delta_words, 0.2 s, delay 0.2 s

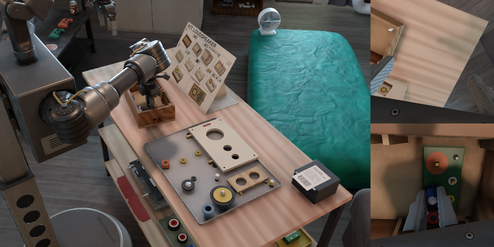R -151 1044 1386, 1 100 1, 59 0 -81, 16. L -349 787 1632, 0 100 0, -58 0 81, 110. Base. Camera 1892, 0 64 77, 100 -1 0

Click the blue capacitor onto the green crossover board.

R down 9 near 1 tipnear 1 close 15 L right 3 down 2 away 3 tipaway 0
